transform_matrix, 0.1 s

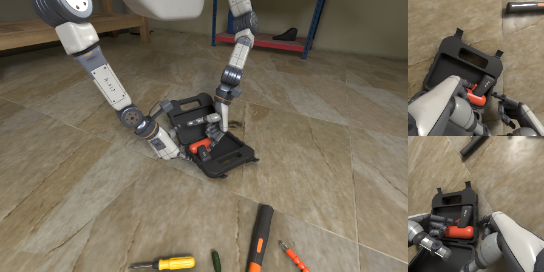R 273 -120 55, -35 81 -47, 71 -10 -70, 72, tips 15 -13 123, 14 105 124, 6 44 75, -10 40 66, -22 39 59. L 294 -69 73, -30 -79 -53, -43 -38 82, 73, tips 15 12 123, 13 -108 123, 6 -44 74, -10 -40 66, -21 -39 60. Camera 763 -429 490, -64 51 -57, 61 79 2
right matrix: 0.613 0.710 -0.346 0.273 0.572 -0.097 0.815 -0.120 0.545 -0.697 -0.466 0.055; gripper: 0.072; thumb: 0.015 -0.013 0.123; index: 0.014 0.105 0.124; middle: 0.006 0.044 0.075; ring: -0.010 0.040 0.066; little: -0.022 0.039 0.059
left matrix: 0.853 -0.425 -0.304 0.294 -0.474 -0.383 -0.793 -0.069 0.221 0.820 -0.528 0.073; gripper: 0.073; thumb: 0.015 0.012 0.123; index: 0.013 -0.108 0.123; middle: 0.006 -0.044 0.074; ring: -0.010 -0.040 0.066; little: -0.021 -0.039 0.060

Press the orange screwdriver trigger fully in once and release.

right matrix: 0.612 0.709 -0.350 0.272 0.570 -0.088 0.817 -0.115 0.549 -0.699 -0.458 0.055; gripper: 0.071; index: 0.015 0.105 0.124; middle: 0.006 0.043 0.074
left matrix: 0.851 -0.426 -0.308 0.292 -0.474 -0.370 -0.799 -0.083 0.227 0.826 -0.516 0.075; gripper: 0.071; index: 0.015 -0.105 0.124; little: -0.021 -0.039 0.059
